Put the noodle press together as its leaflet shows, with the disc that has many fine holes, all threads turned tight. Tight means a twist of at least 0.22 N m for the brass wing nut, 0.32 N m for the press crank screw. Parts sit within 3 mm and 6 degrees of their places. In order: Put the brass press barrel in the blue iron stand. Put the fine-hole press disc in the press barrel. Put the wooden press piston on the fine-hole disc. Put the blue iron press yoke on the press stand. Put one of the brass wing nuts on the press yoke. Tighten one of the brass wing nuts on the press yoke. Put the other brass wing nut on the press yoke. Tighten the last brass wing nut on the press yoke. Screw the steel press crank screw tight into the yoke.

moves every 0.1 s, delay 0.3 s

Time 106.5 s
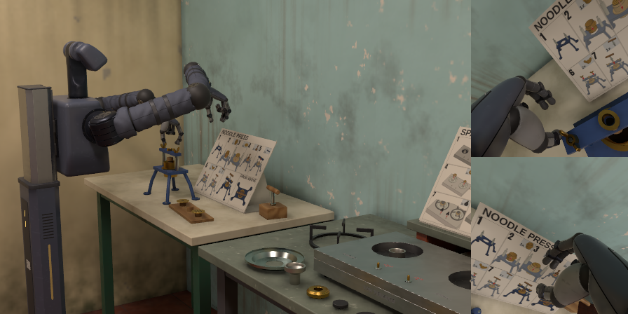C511 R479605951500600500593500537031t515523625i524570625m506570626r490540566l479539559e464573862 L430634984500600500414500450040t512480624i524424626m507425625r490460566l479461560e349601999

L502500488t505500500
L499500487t505501500
L495500488t504502500
L491500490t504504501
L489500493t503505501
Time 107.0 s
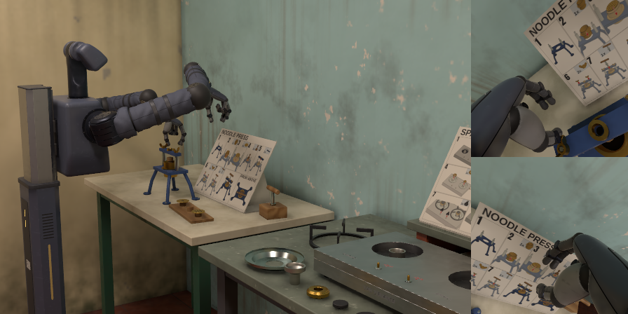C511 R479605951500600500593500537031t515523625i524570625m506570626r490540566l479539559e464573862 L433634979500600500414500450038t515477624i524424626m507425625r490460566l479461560e355601999

L487501496t502506501
L487501500t500507501
L488500505t498508501
L490500509t497508500
L493500511t496506500
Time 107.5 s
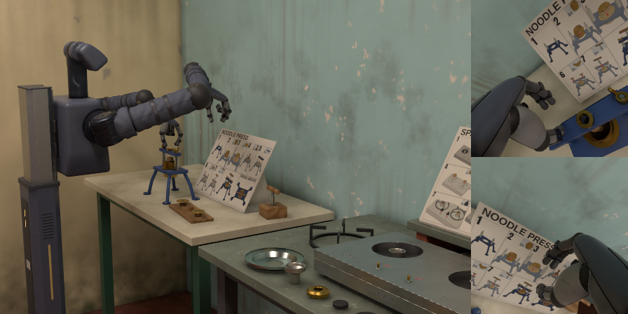C511 R479605951500600500593500537031t515523625i524570625m506570626r490540566l479539559e464573862 L429634976500600500414500450038t519477624i524424626m507425625r490460566l479461560e354601999

L497500512t495504500
L501499513t494502500
L504499511t493499500
L507500507500502500500t494497499e496497502
L510500503500509500500t495495499
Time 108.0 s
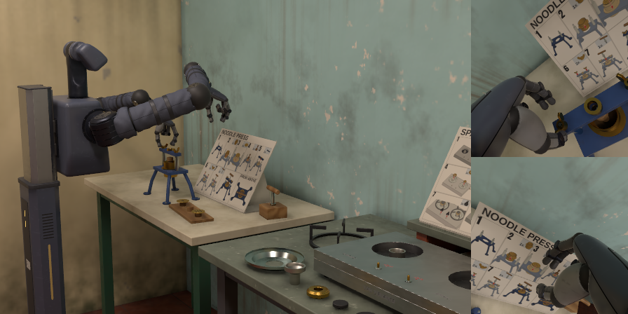C511 R479605951500600500593500537031t515523625i524570625m506570626r490540566l479539559e464573862 L425634980500600500414500450047t519486625i524424626m507425625r490460566l479461560e348602999

L512499500500516500500t497493499
L513499497500519499500t498492499
L513499495500519499500t499490499
L514499494500519499500t501487499
L514499493499519499500t502484499
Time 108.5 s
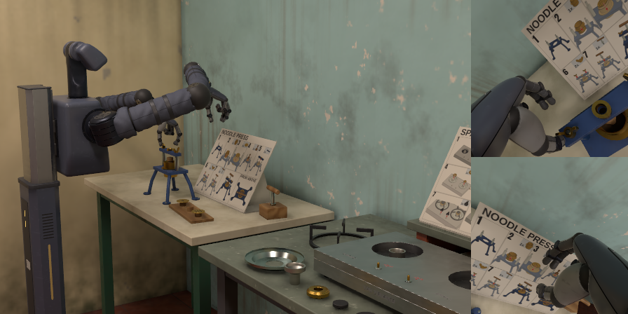C511 R479605951500600500593500537031t515523625i524570625m506570626r490540566l479539559e464573862 L428634982499600500408499461050t513489624i524424626m507425625r490460566l479461560e346601999

L513499492499517499500t504481499
L512499492500514499500t505477499
L510499494500508499500t507473499
Lt508469498
Lt509466497
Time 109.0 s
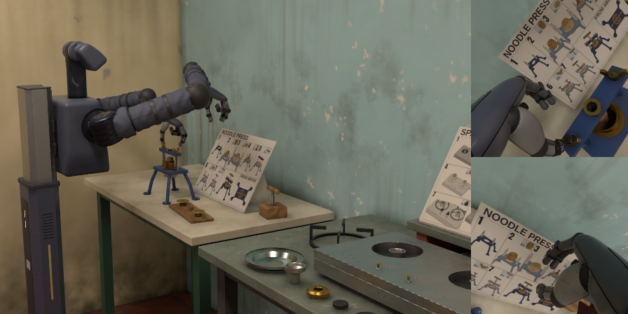C511 R479605951500600500593500537031t515523625i524570625m506570626r490540566l479539559e464573862 L433635979499600500400499493056t510496624i524424626m507425625r490460566l479461560e346603999

L508499497t510463496
Lt511460495
L508499497t512458494
Lt512457493
Lt512458492
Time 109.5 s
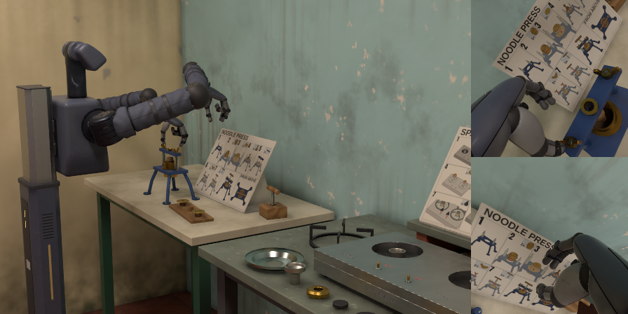C511 R478605951500600500593500537031t515523625i524570625m506570626r490540566l479539559e464573862 L433635978499600500400499500057t510496624i524424626m507425625r490460566l479461560e346603999

Lt513458492
hold
Lt513459491
hold
Lt513459491
